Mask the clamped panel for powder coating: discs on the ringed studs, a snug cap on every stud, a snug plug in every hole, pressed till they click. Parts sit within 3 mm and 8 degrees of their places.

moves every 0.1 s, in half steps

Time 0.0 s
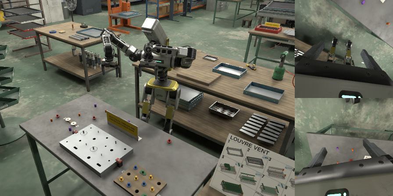C530 R430704699500600500593500464110e417640770 L505688656500600500407500536110e576644658

hold
B500500504
B500500514
B500500527
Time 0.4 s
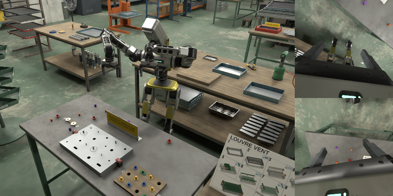C530 R431704696500600500594500466110e417640768 L508688655500600500406500533110e578644659

R501500498 B500500540
L503500500 B500500552
R501500498 B500500562
B500500569
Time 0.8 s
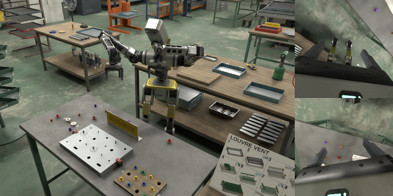C530 R440704682500600500598500480110e416640750 L522688653500600500402500520110e592644666

R501500498 L501500498 B500500573
B500500574
B500500573
B500500570
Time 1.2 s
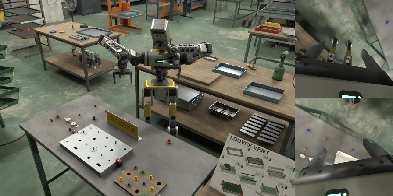C530 R461704661500600500600500505110e420640723 L547688653500600500400500495110e610644682

B500500564
B500500556
B500500545
R499500502 B500500533
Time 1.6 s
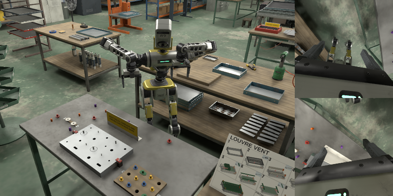C530 R475704652500600500598500519110e426640704 L562688656500600500402500481110e621644696

L497500500 B500500520
B501500507
R497500500 B509500500
L498500499 B521500499
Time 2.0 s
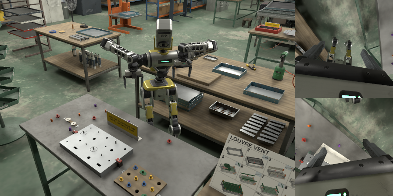C530 R479704648500600500597500523110e428640699 L565688655500600500403500477110e623644698

B534500500
B544500500
B553500500
B559500500
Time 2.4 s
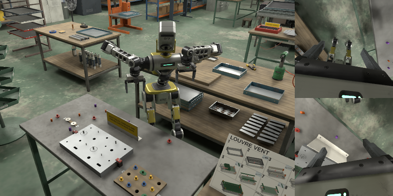C530 R482704631500600500597500523110e432640682 L569688638500600500403500477110e627644680

B563500500
B563500501
B560500501
B555500500
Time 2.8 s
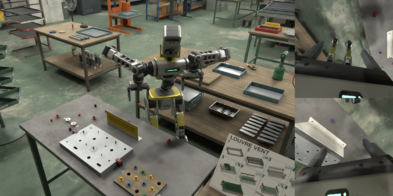C530 R490704601500600500597500523110e438640655 L576688608500600500403500477110e633644653

B547500500
B537500500
B525500500
B513500500
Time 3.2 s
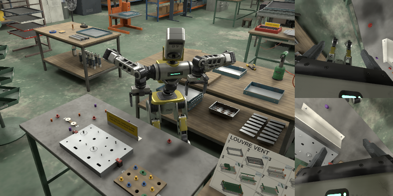C530 R493704587500600500597500523110e442640639 L580688594500600500403500477110e637644637

B503500494
B499500479
R497500503 B499500463
L496500499 B500500454
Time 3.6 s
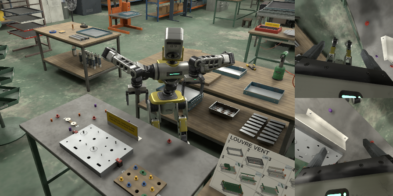C530 R485704592500600500599500515110e439640644 L572688592500600500401500485110e634644631

B501500457
B501500471
L503500500
R504498498 L506500500
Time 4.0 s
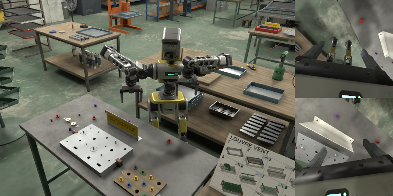C530 R478704597500600500600500508110e436640654 L565688590500600500400500492110e628644623

hold
R500500500 L500500500
hold
hold
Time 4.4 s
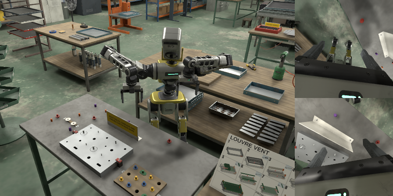C530 R479704596500600500600500508110e436640654 L565688590500600500400500491110e628644624

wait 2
R498500499500502500500
R496498499499506502500
R490498496497510500500
R484496497496518502500
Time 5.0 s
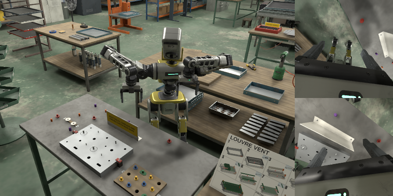C530 R478704596500600499600500504110e436640655 L565688590500600500400500491110e628644624

R477496496496526502500
R471494494493532502500
R465492491490538502500
R461492493490542502500
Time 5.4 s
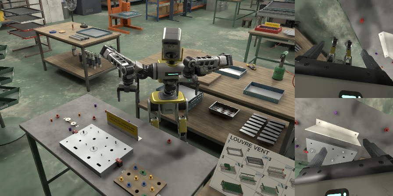C530 R472702595498600494598501481110e434641658 L565688590500600500400500491110e628644624

R456492493489548501500e483516525
R453492494487554500500e482520527
R450494494487560497500e484520528
R447494494485564495500e485520529
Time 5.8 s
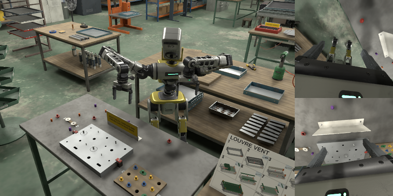C530 R461701593495599487583497444110e431645664 L565688590500600500400500491110e628644624

R446496495485568495500e484522531
R444498497484570494500e484524528
R444500497482572493500e484528528
R446502498482576490500e483532525
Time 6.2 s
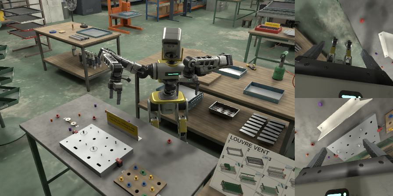C530 R449700592490597478543484411110e427650671 L565688590500600500400500491110e628644624

R449504498482578487500e485534524
R450506497482576487500e486536519
R453510496482576484500e487538515
R457512495480576483500e487538512
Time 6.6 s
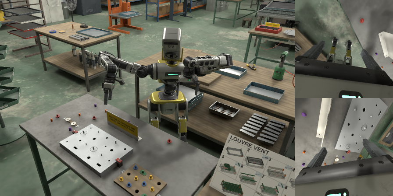C530 R438702592487595472485470406110e424659675 L565688590500600500400500491110e628644624

R461512493480576483500e488538508
R465514491480574483500e489538504
R469514487480572480500e490538499
R473514485480570480500e491538495
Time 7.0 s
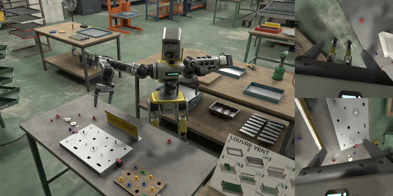C530 R431705589483593466434464434110e421667676 L565688590500600500400500491110e628644624

R479514485479568482500e494536492
R483512483479564482500e495532490
R486508480480560483500e495528488
R487506478480558483500e496526483
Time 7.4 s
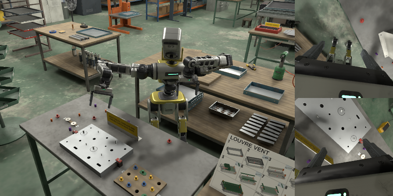C530 R427707586478590462408468479110e420674674 L565688590500600500400500491110e628644624

R491506477480554483500e496526483
R496502478480550483500e497520485
R497500479481546486500e499514483
R497500479482542487500e499512483
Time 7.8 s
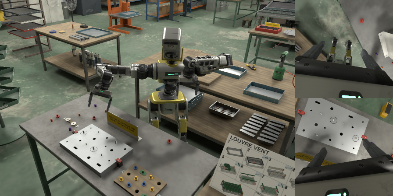C530 R425708581473587458404480520110e419679670 L565688590500600500400500491110e628644624

R497498479482538487500e499510486
R497496482484532488500e499510486
R497494485487528491500e499508486
R500494487488526492500e500506487
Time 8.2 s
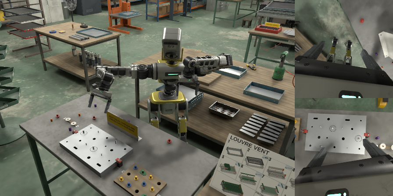C530 R425707577470584455411492545110e419681667 L565688590500600500400500491110e628644624

R500496487488522492500e499502489
R501496490491516495500e501504493
R501496493493510496500
R501498496496506499500
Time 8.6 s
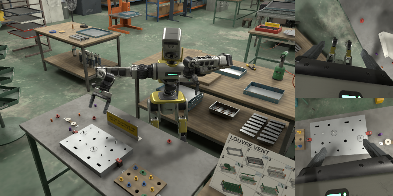C530 R425706574467582453418499557110e420681665 L565688590500600500400500491110e628644624

hold
R500500500500502500500
hold
hold
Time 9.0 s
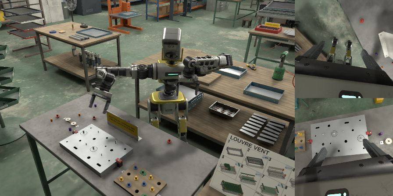C530 R425706574466582453419500558110e420681665 L565688590500600500400500491110e628644624

R477504514500504500460
R454510532498508499460
R435516547498512499460e497494561
R425518557500516500488e501496567
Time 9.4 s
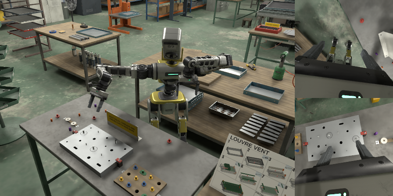C530 R416708580464582455422500563065e419680673 L565688590500600500400500491110e628644624

R418520561500518500500e505494565
R414522563500518500500
R413526565500518500500
R414528563500518500500
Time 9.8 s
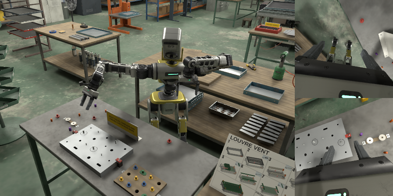C530 R398713594459582460431501573059e421678687 L565688590500600500400500491110e628644624

R415530562502518501500
R415534562502518501500e510502538
R417538563500518500500
R419544560500518500500
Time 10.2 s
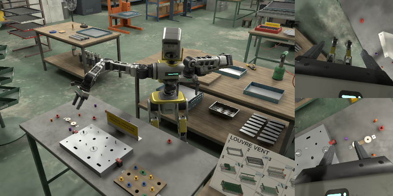C530 R379721607454582466442500581059e423678696 L565688590500600500400500491110e628644624

R423550558500518500500
R426556555500518500500
R433566550500518500500
R441576544500518500500
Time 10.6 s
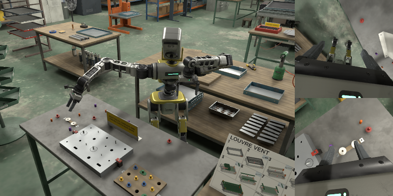C530 R364731618450582472452501588059e424678698 L565688590500600500400500491110e628644624

R453584533500518500500e493518483
R465588525502516501500
R480580514502514501500
R491568508500512500500
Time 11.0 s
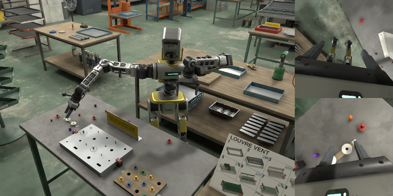C530 R355752625447582480464500593059e422681692 L565688590500600500400500491110e628644624

R497550503
R500532503
R502516501
hold
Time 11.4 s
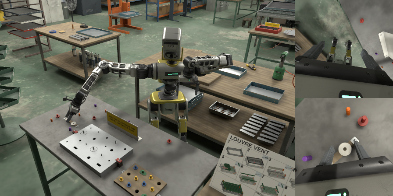C530 R354759626446582481467500594059e421682689 L565688590500600500400500491110e628644624

hold
hold
R500498503500502500494
R502496504502502501460
R500498503502500501460
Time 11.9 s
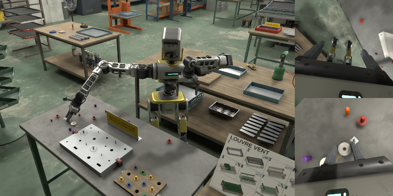C530 R355759626446582482468500595039e421681689 L565688590500600500400500491110e628644624

R500500500500500500490
R500500500500500500490
R500496500500500500490
R500478500
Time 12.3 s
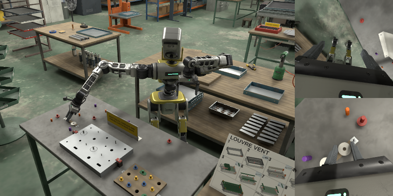C530 R354759626446582482468500595039e421681689 L565688590500600500400500491110e628644624

R503458497
R513444488500498500500
R528438474500494500500e504500517
R549444452500494500500
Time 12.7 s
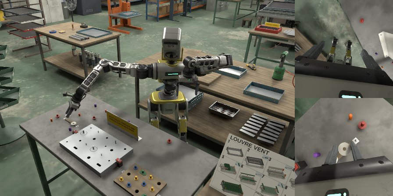C530 R358748623446582481466500594039e422680693 L565688590500600500400500491110e628644624

R565454437500494500500
R576468428500492500500
R577478426500492500500
R578486425500492500500
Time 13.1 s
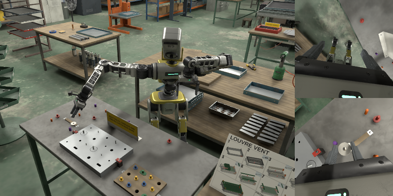C530 R373740609447582478461500592039e421680689 L565688590500600500400500491110e628644624

R578490425500492500500
R578496425500492500500
R577500426498494499500
R571506430498494499500
